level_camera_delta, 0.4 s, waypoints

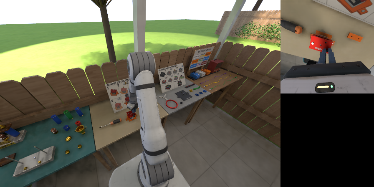R -56 677 547, 0 100 -1, 62 1 78, 8. Base. Camera 768, 0 65 76, 100 0 0

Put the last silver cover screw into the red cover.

R499500500501553499515 B500500500
